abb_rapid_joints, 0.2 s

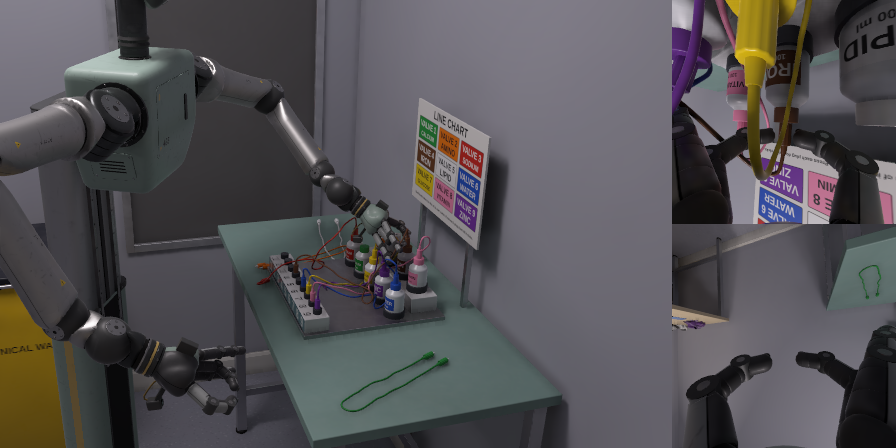R joints 42 103 -108 113 35 5 -16, 422 -504 228, 86 20 -47, -23 97 -1, 24, tips 0 -22 129, 23 99 132, 0 20 131, -23 102 129. L joints 52 66 -96 96 13 -22 -11, 647 357 161, 85 -13 -52, 17 99 3, 18, tips 0 19 129, 23 -104 128, 0 -17 130, -23 -102 130. Torso joints 927. Base. Camera 743 -1524 993, -14 91 -39, 99 17 3
T_ROB_R: MoveAbsJ [42.3,102.6,-107.7,112.7,34.6,5.2,-16.2], vmax, fine, tool0;
T_ROB_R: g_MoveTo 23.9;
T_ROB_R: Set_thumb [0.0,-21.6,128.7];
T_ROB_R: Set_index [23.0,99.2,132.2];
T_ROB_R: Set_middle [0.0,20.0,130.9];
T_ROB_R: Set_ring [-23.0,102.4,129.3];
T_ROB_L: MoveAbsJ [52.3,65.8,-96.0,96.0,13.2,-22.4,-10.6], vmax, fine, tool0;
T_ROB_L: g_MoveTo 18.1;
T_ROB_L: Set_thumb [0.0,18.8,128.9];
T_ROB_L: Set_index [23.0,-103.9,127.8];
T_ROB_L: Set_middle [0.0,-17.1,130.4];
T_ROB_L: Set_ring [-23.0,-101.7,129.7];
Set_torso [927.4];
Set_base [0.0,0.0,0.0];

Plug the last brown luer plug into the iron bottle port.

T_ROB_R: MoveAbsJ [42.3,102.6,-107.7,112.7,34.7,5.2,-16.2], vmax, fine, tool0;
T_ROB_R: g_MoveTo 23.8;
T_ROB_R: Set_thumb [0.0,-21.4,128.7];
T_ROB_R: Set_index [23.0,103.3,128.2];
T_ROB_R: Set_middle [0.0,20.1,130.8];
T_ROB_R: Set_ring [-23.0,101.5,129.6];
T_ROB_L: MoveAbsJ [53.1,67.8,-95.2,98.6,11.5,-23.0,-10.2], vmax, fine, tool0;
T_ROB_L: g_MoveTo 17.8;
T_ROB_L: Set_thumb [0.0,19.4,129.5];
T_ROB_L: Set_index [23.0,-111.8,118.7];
T_ROB_L: Set_middle [0.0,-16.8,130.4];
T_ROB_L: Set_ring [-23.0,-102.0,129.2];
Set_base [0.1,0.0,0.0];
